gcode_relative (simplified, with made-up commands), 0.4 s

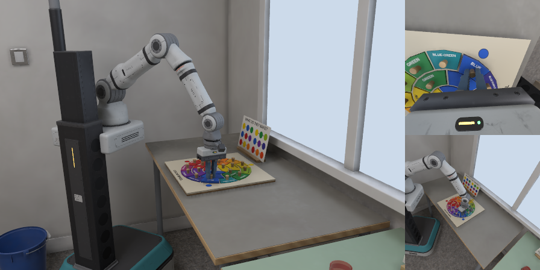R -17 -562 39, -2 5 -100, -82 57 4, 13. Base. Camera -1224 -1162 575, 85 45 -26, 46 -89 -2

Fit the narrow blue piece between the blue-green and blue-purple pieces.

G91 G1 X0.0 Y-0.2 Z-6.2 A0.0 B0.0 C0.0 S0.0
